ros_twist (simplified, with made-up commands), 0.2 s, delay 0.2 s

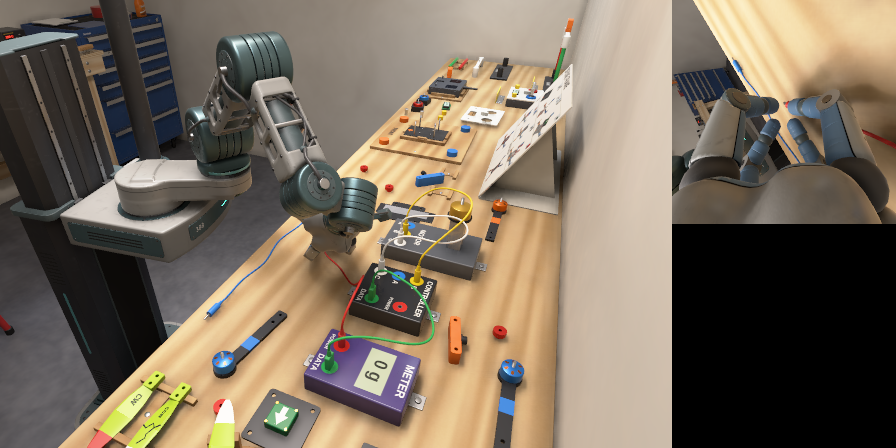R 450 11 38, -38 60 -70, -34 -80 -50, 23, tips 0 -22 156, 20 0 155, 0 20 155, -20 0 155. Base. Camera 677 -719 570, -22 81 -55, 96 26 1

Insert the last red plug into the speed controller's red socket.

twist: {linear: {x: -0.003, y: 0.005, z: -0.023}, angular: {x: 0.00, y: 0.00, z: 0.00}}
gripper: {position: 0.025}
thumb: {thumb_x: 0.000, thumb_y: -0.011, thumb_z: 0.006}
index: {index_x: 0.015, index_y: 0.000, index_z: 0.009}
middle: {middle_x: 0.000, middle_y: 0.012, middle_z: 0.009}
ring: {ring_x: -0.016, ring_y: 0.000, ring_z: 0.011}
cmd_vel: {linear: {x: 0.000, y: 0.000}, angular: {z: 0.00}}
